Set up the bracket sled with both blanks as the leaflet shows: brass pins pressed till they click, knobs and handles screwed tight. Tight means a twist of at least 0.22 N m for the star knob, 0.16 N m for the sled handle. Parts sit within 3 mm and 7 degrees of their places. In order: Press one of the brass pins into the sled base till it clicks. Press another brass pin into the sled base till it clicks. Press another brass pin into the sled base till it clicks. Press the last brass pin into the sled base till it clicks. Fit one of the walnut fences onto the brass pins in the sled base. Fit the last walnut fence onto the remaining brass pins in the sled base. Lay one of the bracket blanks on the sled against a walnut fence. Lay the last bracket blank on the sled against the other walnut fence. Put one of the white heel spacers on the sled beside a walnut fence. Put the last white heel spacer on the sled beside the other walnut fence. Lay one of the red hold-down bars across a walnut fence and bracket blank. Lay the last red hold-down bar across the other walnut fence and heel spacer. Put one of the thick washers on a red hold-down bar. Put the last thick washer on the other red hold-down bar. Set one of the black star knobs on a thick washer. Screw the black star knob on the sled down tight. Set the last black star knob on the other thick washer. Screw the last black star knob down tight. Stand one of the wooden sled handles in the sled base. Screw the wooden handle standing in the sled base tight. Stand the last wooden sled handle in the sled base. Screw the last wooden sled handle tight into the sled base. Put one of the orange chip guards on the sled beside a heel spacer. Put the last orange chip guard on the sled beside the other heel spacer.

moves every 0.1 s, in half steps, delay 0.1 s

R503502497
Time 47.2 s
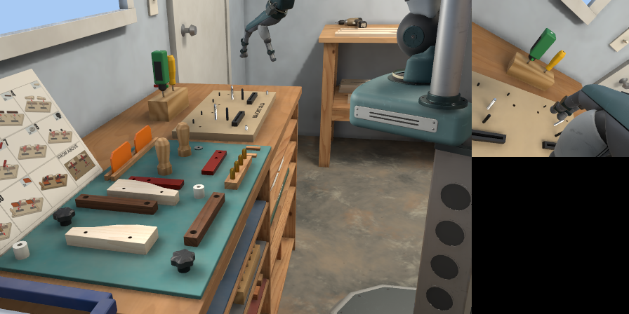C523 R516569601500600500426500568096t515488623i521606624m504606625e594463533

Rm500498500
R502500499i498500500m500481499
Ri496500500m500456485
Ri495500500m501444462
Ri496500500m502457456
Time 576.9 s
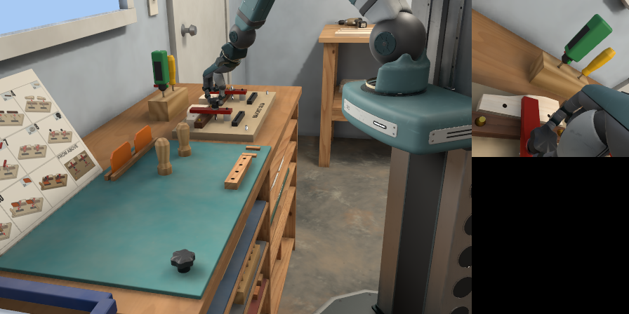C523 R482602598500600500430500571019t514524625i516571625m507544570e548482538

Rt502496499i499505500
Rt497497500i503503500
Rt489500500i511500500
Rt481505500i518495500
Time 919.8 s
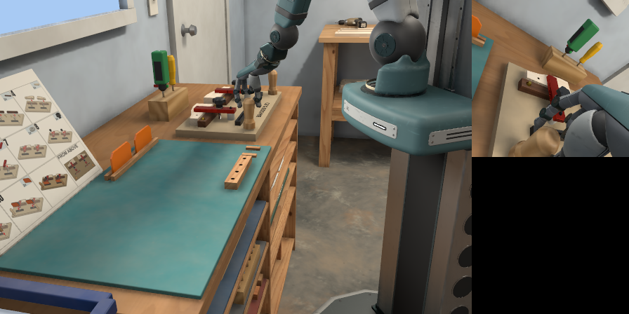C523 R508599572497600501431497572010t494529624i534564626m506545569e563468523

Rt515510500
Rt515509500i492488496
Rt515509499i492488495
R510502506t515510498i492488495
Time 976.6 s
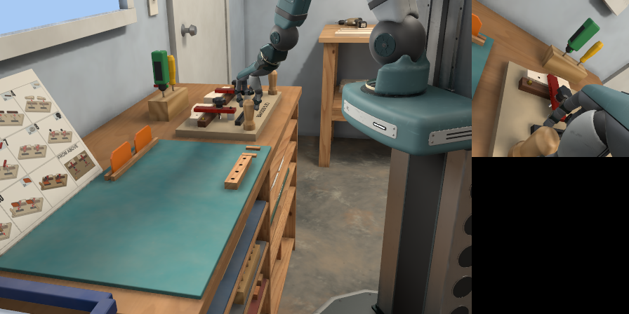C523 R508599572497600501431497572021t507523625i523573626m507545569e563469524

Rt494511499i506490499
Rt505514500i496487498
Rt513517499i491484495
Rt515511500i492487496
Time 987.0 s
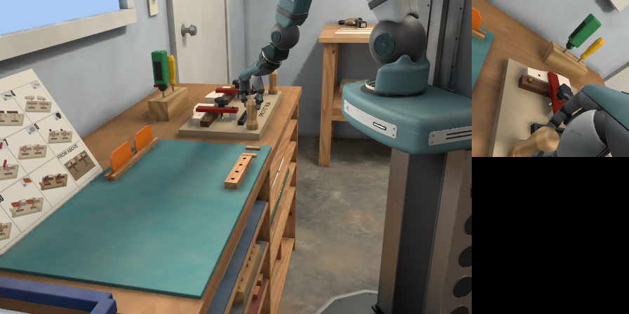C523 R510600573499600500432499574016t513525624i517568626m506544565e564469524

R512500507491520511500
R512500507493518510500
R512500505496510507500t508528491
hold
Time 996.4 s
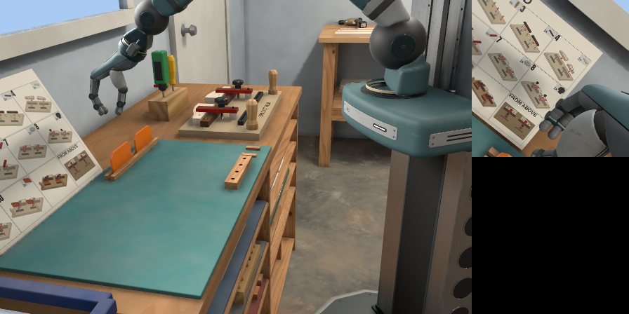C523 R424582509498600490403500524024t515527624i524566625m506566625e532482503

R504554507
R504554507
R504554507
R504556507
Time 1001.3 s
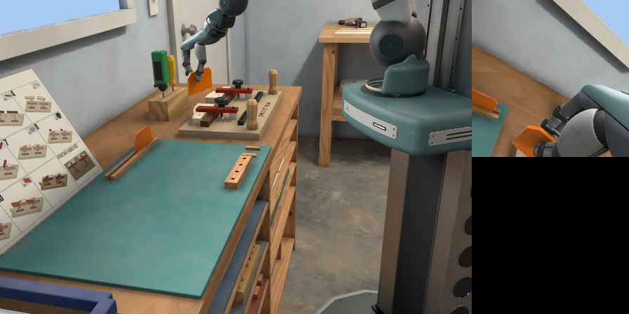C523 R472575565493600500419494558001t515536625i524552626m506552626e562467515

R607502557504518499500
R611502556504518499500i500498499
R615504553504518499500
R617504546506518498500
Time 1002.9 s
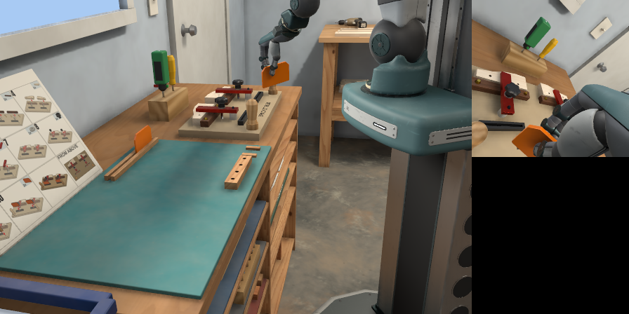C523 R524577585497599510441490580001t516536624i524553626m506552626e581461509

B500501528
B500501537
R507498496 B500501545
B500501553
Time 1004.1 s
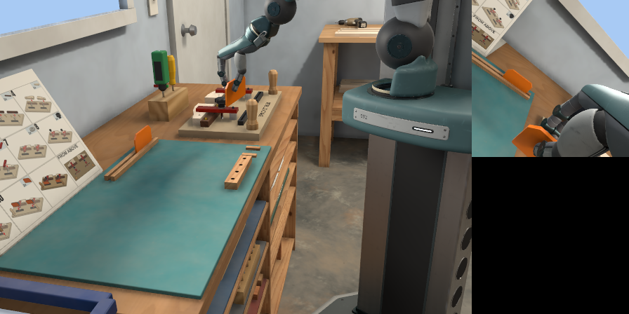C523 R494577538492599507410490542001t516536624i524553626m506552626e582461496

B498501579
B498501575
B498501572
B499501567
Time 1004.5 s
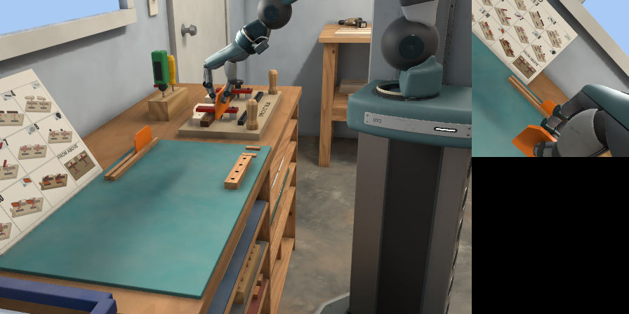C523 R489577515491600505403490522001t516536624i524553626m506552626e584461491

B499501561
B498502553
B498502546
B499502539
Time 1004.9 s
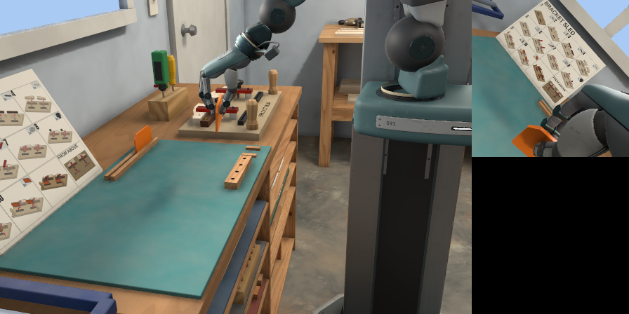C523 R489577490490599503400490501001t516536624i524553626m506552626e587461488

R503500487 B499502530
B499502519
B499502510
Rt500507498m500495497 B496502503
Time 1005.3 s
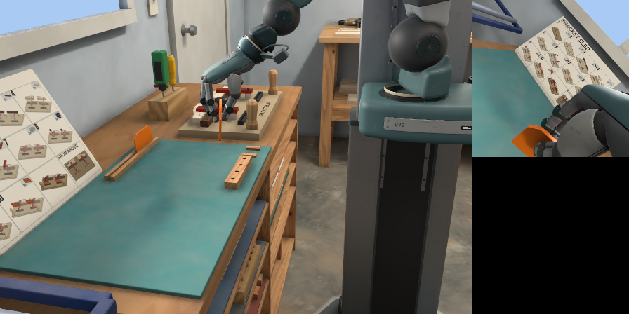C523 R490577480490599502401490492001t516536624i524553626m506552626e588461486

R504500486 B489502500
B478502502
B467501507
B457501512
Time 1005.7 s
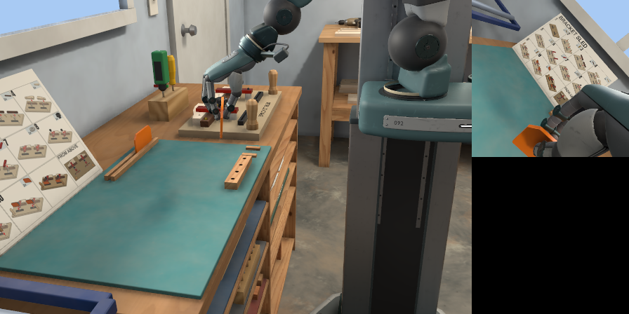C523 R491577486490599502401490493001t516536624i524553626m507552626e589461491

B449500512
B443500512
B438499510
B436499510
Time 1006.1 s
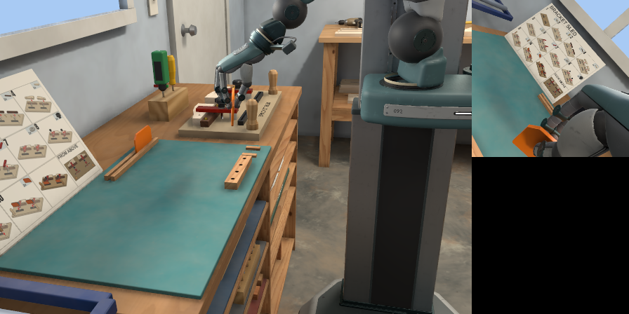C523 R497577503490599502401490493001t516536624i524553626m507552626e595461512

B435498508
B437498507
B440498504
B446498503
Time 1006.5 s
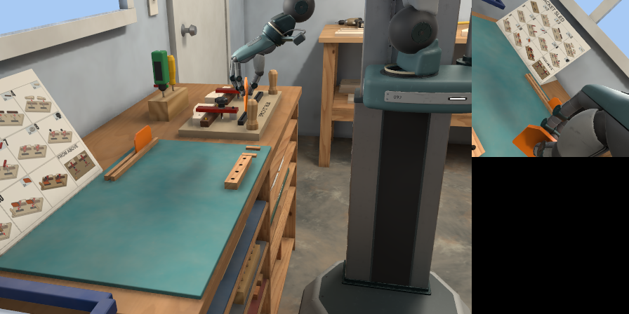C523 R506577533490599502401490492001t516536624i524553626m507552626e603461539

B454498501
B462498500
B472498499
B484498498
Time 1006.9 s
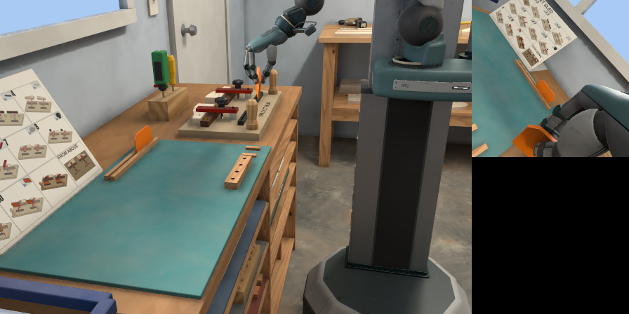C523 R514576554489599501401489491001t516536624i524553626m507552626e604462559

hold
hold
hold
hold
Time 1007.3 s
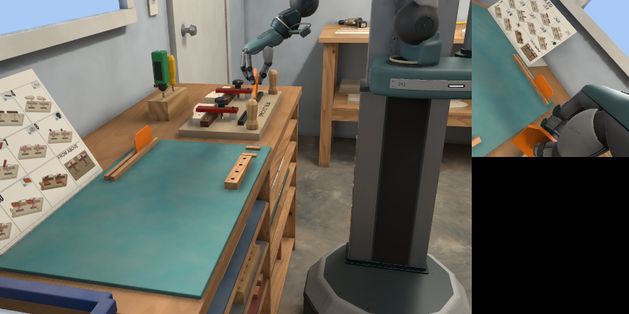C523 R512577557490599501401490491001t516536624i524553626m507552626e604462562

hold
hold
hold
hold
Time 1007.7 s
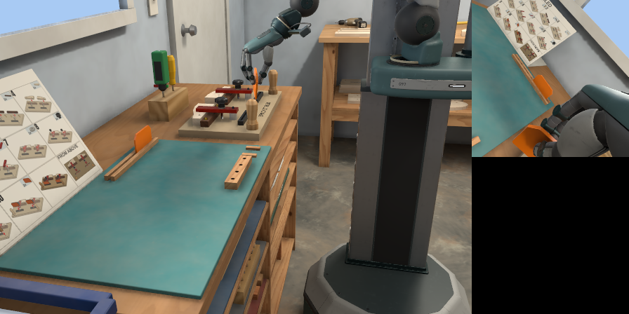C523 R512577558490599501401490491001t516536624i524553626m507552626e603462562

R492496502502508501500 B500500500
R478492531502514501500
R471492552504518501500
R472498562504520501500
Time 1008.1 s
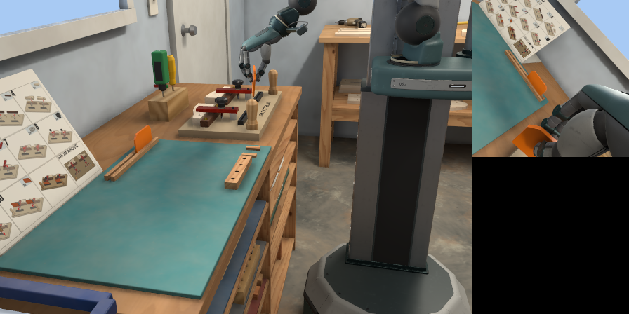C523 R510576563490599502401490496001t516536624i524553626m507552626e602462563

R477522560505518503500
R481546551505516503500t501508497m499496498
R483568536504514501500
R488578522504510501500
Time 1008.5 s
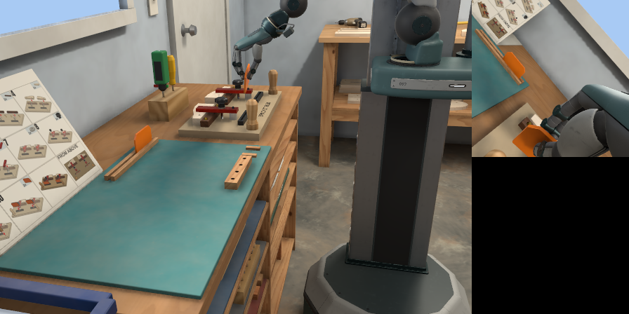C523 R506579579489599505401489507001t516536624i524553626m507552626e595464567

R493574510504508501500
R494566502
R495554495502506501500
R495540491
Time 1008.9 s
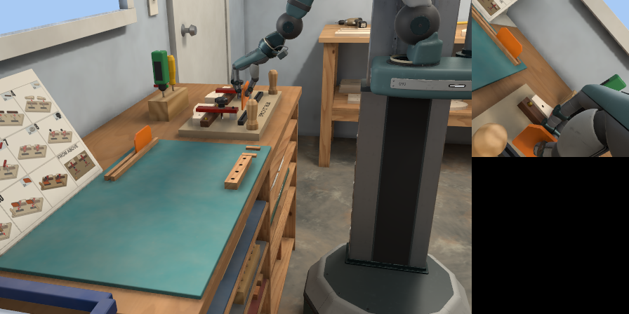C523 R504596588489599507402489513001t516537624i524553626m506552626e580471572

R498522486
hold
R498502478
hold
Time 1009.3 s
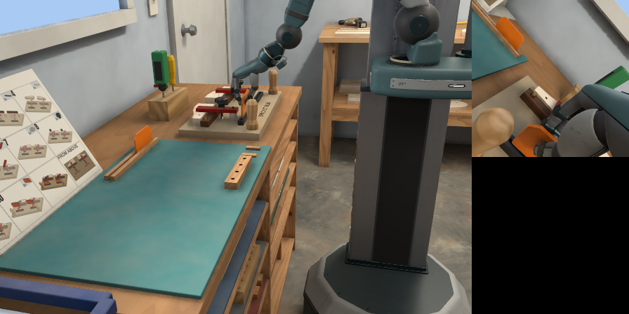C523 R504601590489599507402488515001t516537624i524553626m506552626e576474574

hold
R498502478504500505500
R496504478505500509500
R496504478504500507500
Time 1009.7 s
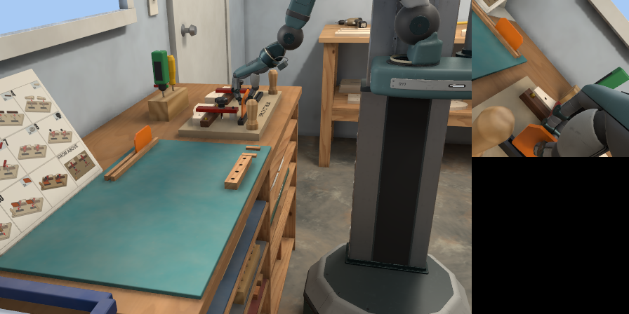C523 R504601590486599508402485514001t516537624i524553626m506552626e576474574

hold
hold
hold
R494504477500502500500
R494506477500504500500
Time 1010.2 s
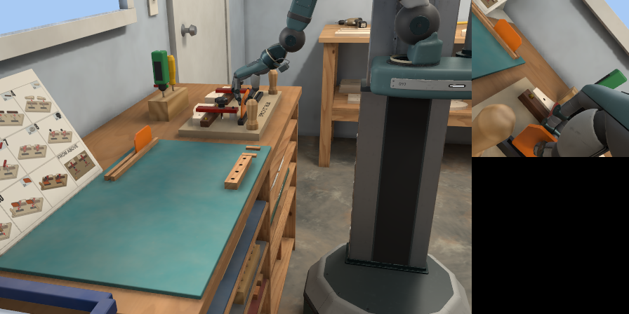C523 R504601590484598509402483514001t516537624i524553626m506552626e575475574

R495506476
R499504475
R503502474
R503502474
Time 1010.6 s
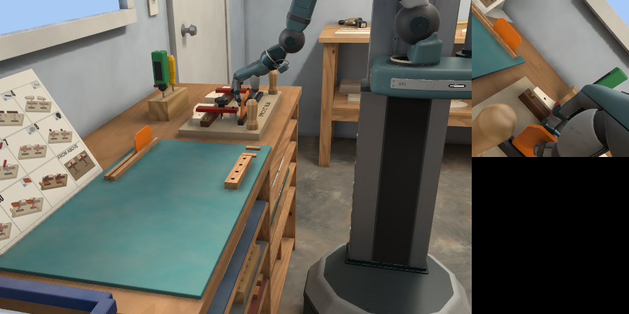C523 R504602590484598508403483515001t516537624i524553626m506552626e574475574

R497502476
R492502477
R490504478
R490504478
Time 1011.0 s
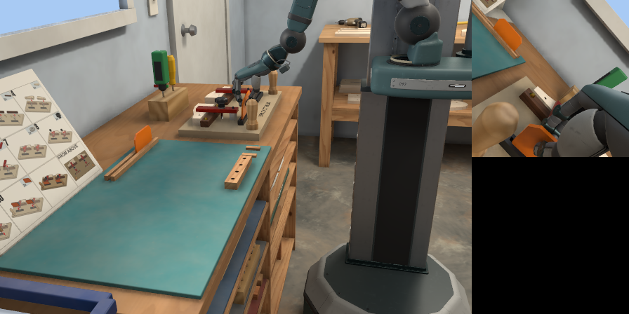C523 R504602590484598508403483515001t516537624i524553626m506552626e574475574

R494502477
R499502475
R503502474
R503502474
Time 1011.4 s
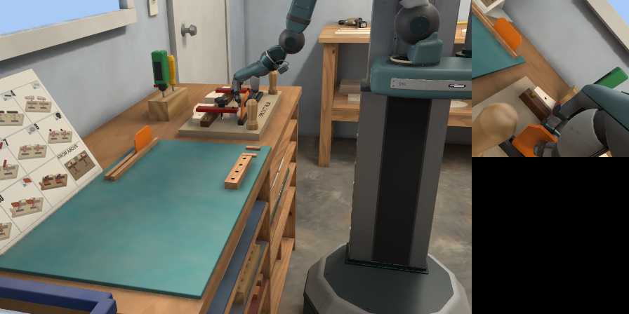C523 R503603590484598508403483515001t516537624i524553626m506552626e574475574

R497502476
R492504477
R490504478
R490504478
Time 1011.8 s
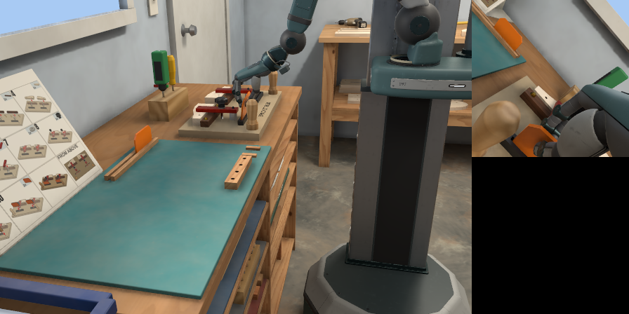C523 R504603590484598508403483515001t516537624i524553626m506552626e573475574

R492504477501502496500
R494504477499502490500
R493504475499500490500
R492504471500500494500
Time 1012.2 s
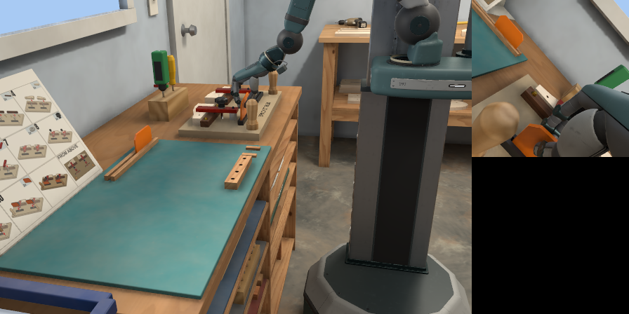C523 R503604590488599507402487515001t516537624i524553626m506552626e573476574

R494504471t500507498
R494504471501500498500
R495504474
R495506476499504498500
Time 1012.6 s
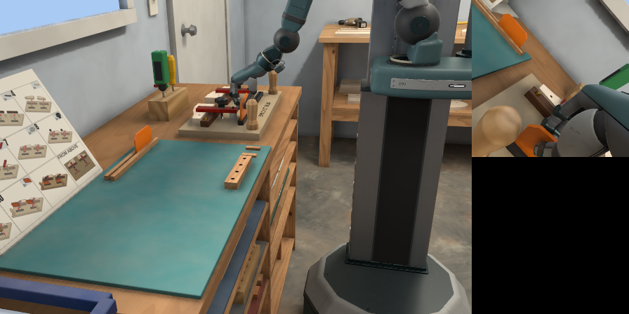C523 R503604589490599506402490514001t516537624i524553626m506552626e573476574

R495504476499504498500
hold
R495502476
hold
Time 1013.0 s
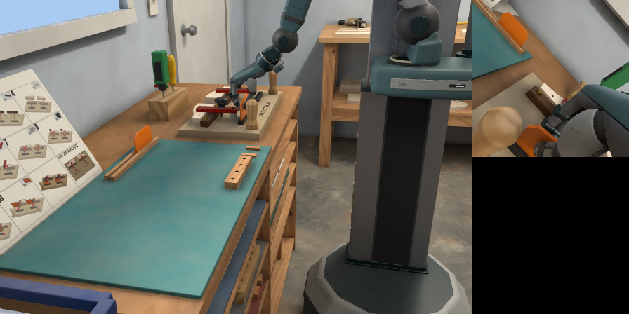C523 R503605589492600505402491515001t516536624i524553626m506552626e572476574

hold
R496504478498506499500
R497506482493512496500
R498508484491514496500
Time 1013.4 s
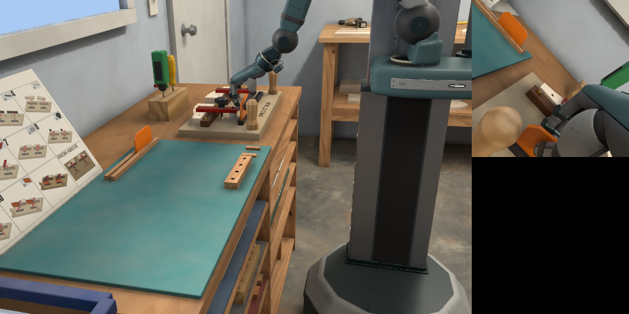C523 R503605589492600505402491516001t516536624i524553626m506552626e572476574

R497508482493514498500
R497506480495508497500
R496504478499504498500
hold
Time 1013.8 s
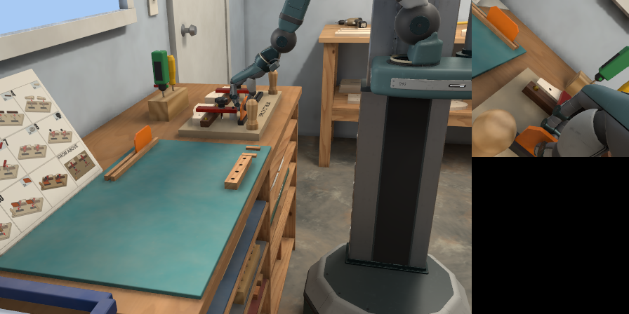C523 R503606590495600499403495525001t515537624i524553626m506552626e572477575

hold
R495502476t501503499i500499500m500498499
R495500476t499500500i500499500m500499500
Rt500498500i500502500m500502500
Rt500496500i500504500m500504500
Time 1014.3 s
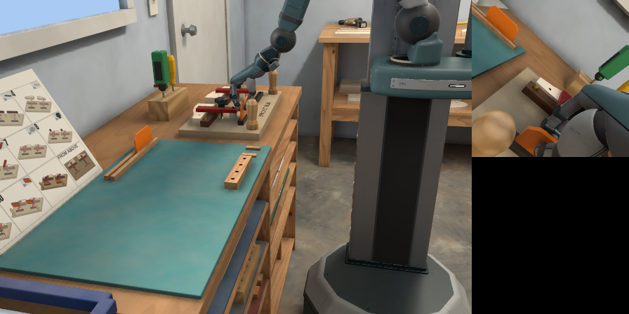C523 R503606590495600498403495525003t515535624i524553626m507553626e572477575

Rt500490500i501512500m500513499
Rt501490500i500513500m500513499
Rt500495500
Ri499504500m500504500
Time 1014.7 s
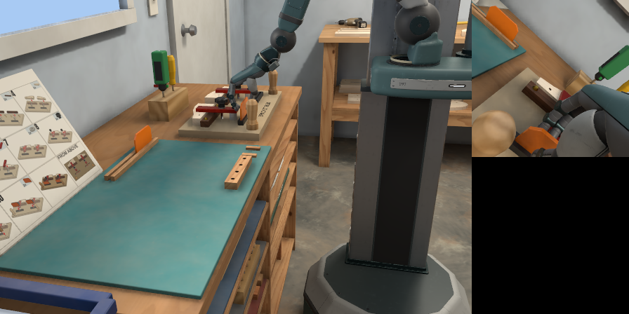C523 R503606590495600498403495525020t515528624i525562626m507563625e572477575

hold
Rt500501500
Rm500499500
R495498476
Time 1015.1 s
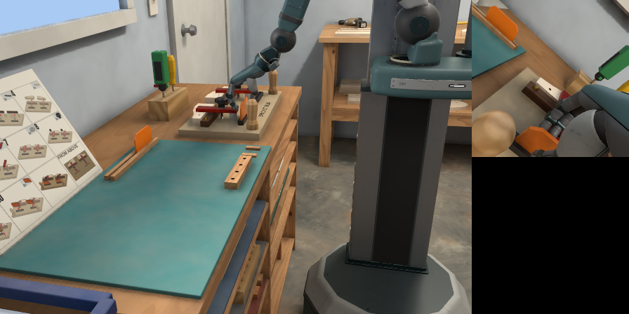C523 R503606590495600498403495525025t515527624i524566626m507567625e572477575

R495484476
R495468476
R497458476
R500458477
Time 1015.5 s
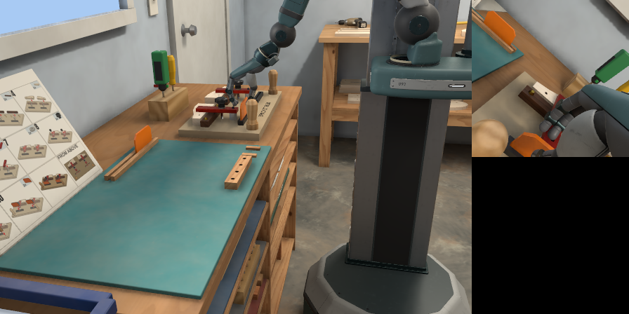C523 R502602590495600498403495525024t515527624i524566626m507566625e575475574

R500474477
R498492478
hold
hold
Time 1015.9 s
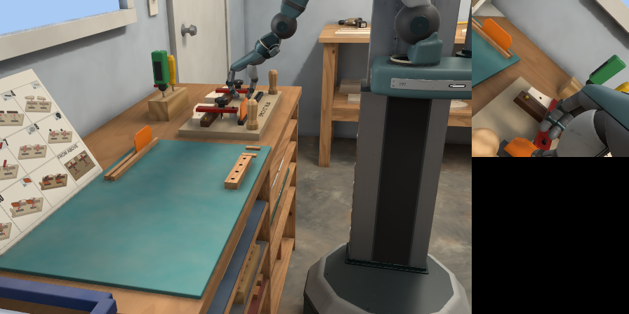C523 R503596590494600498403495525024t515527624i524566626m507566625e580471573

R466488483504500499500
R442474491503500497500
R422472497503500497500
R411478500503500497500
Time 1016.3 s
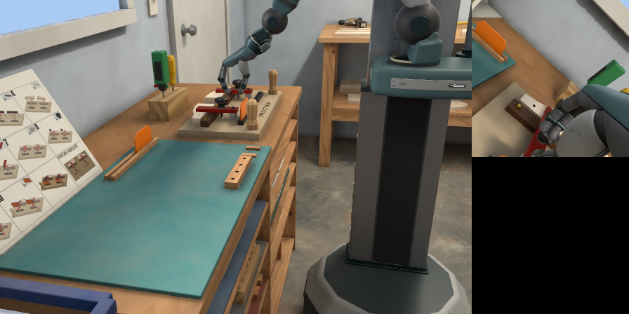C523 R495592593496600499403496525024t515527624i524566626m507566625e579472573

R407488501503500497500
R409498503503500497500
R418504502503500497500
R430508501503500497500
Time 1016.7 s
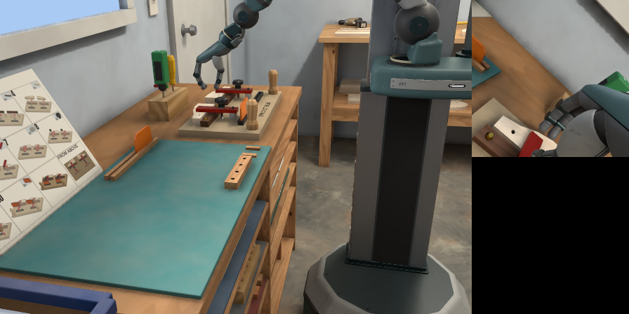C523 R478590597499600499403499523024t515527624i524566626m507566625e570478576

R447508496
R463506494
R483500490502500501500
hold
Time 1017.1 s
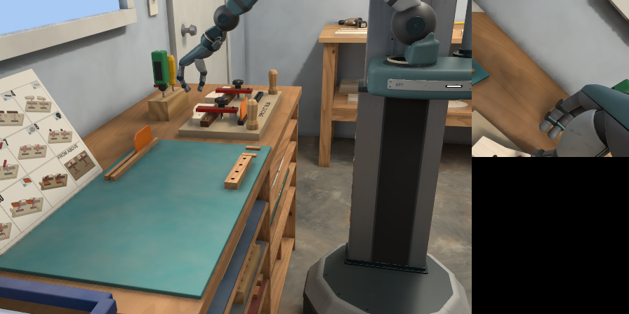C523 R465592601501600500403501523024t515527624i524566626m507566625e563485578

hold
hold
hold
B507500500
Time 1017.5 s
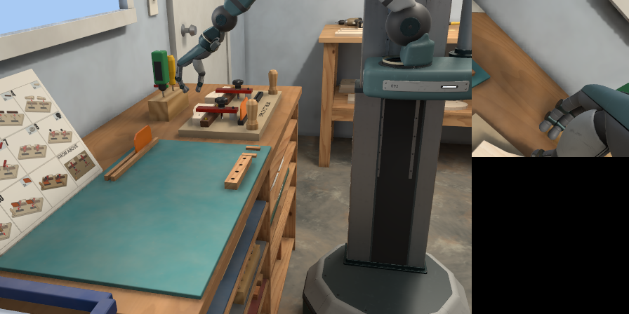C523 R464592599501600501403500523024t515527624i524566626m507566625e565483577

B518500501
B531500503
B542500504
B552500504
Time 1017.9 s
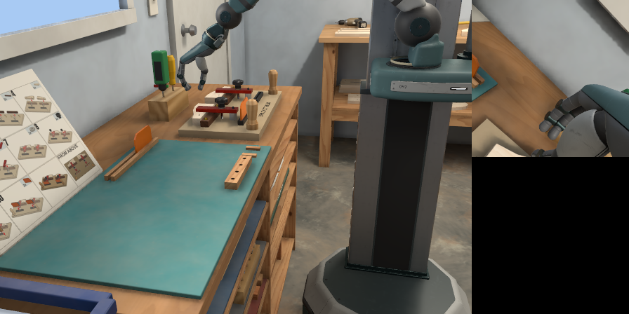C523 R466589592499600500403499522024t515527624i524566626m507566625e562483570

B558500505
B562500505
R506494484 B564500503
B561500505
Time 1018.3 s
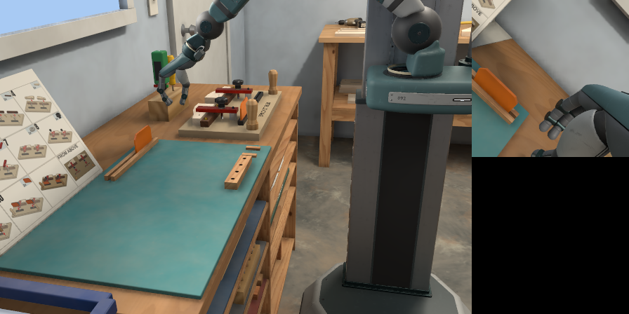C523 R455593568501600501402501521024t515527624i524566626m507566625e554485547

B555500505
B546500504
B536500503
B525500502
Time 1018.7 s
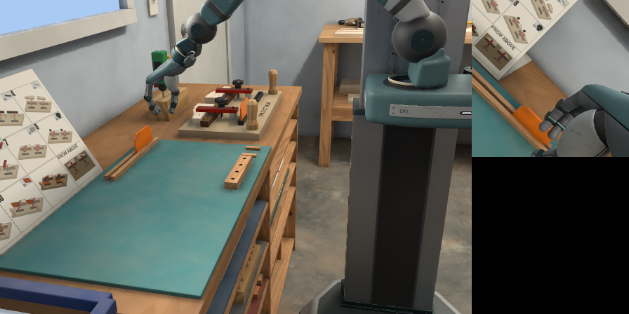C523 R450591541500600501402500521024t515527624i524566626m507566625e551482522

B512500501
hold
hold
hold
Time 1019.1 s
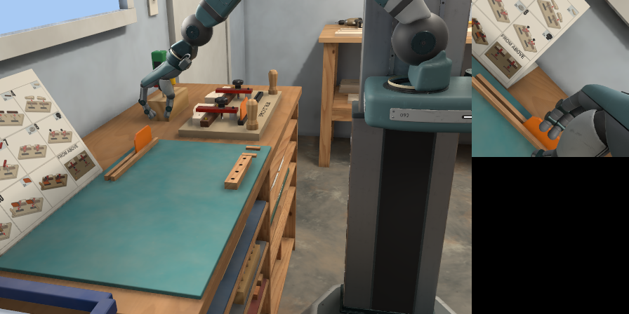C523 R449592534500600501402500520024t515527624i524566626m507566625e550482515

hold
hold
hold
hold
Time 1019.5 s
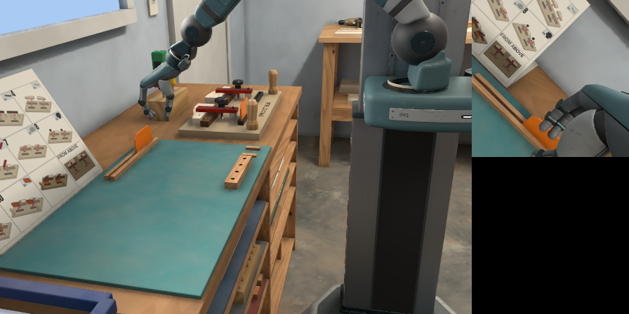C523 R448592534501600501402500520024t515527624i524566626m507566625e550482515

R483512507500502500500
R455526517
R443534520500504500500
R447530519499504502500
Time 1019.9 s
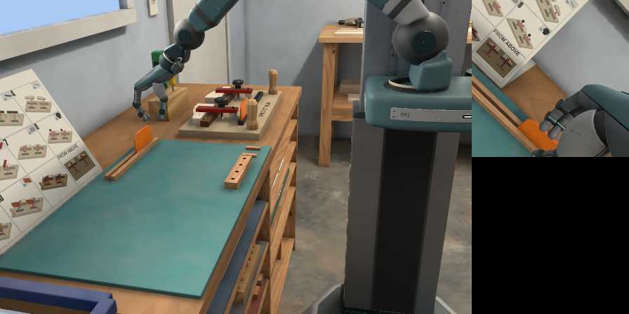C523 R442595537501600501402501521024t515527624i524566626m507566625e546487516

R459524516
R474516511501502502500
R490508507
R498502501
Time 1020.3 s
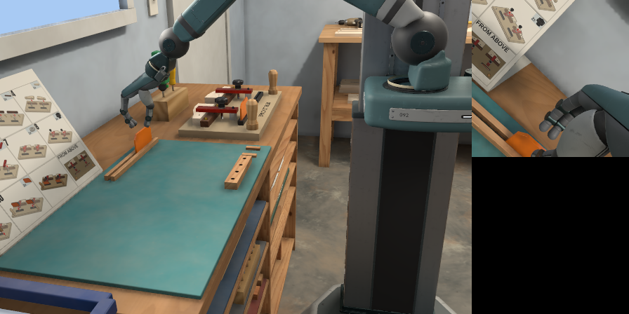C523 R433600540501600500403501523024t515527624i524566626m507566625e539495519

R501500498501500502500
R504498499
R504502499
R500514500
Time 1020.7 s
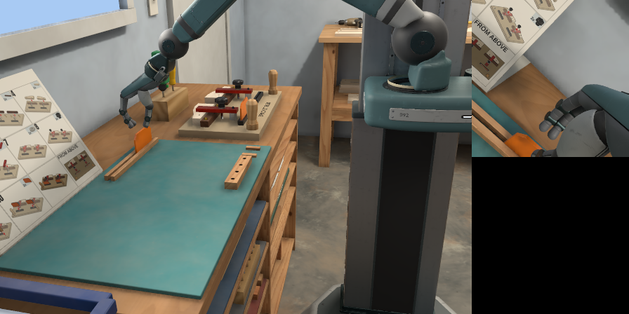C523 R433600540500600500403500523024t515527624i524566626m507566625e538496519

R498528501
R498534501
R502536499
R503530497
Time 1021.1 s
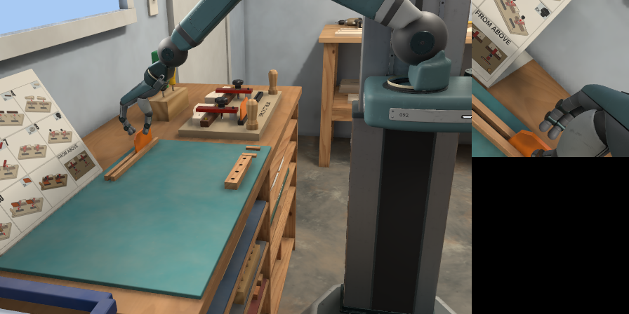C523 R432606541500600500403500523024t515527624i524566626m507566625e536499519

R503524497
R504512499
hold
hold
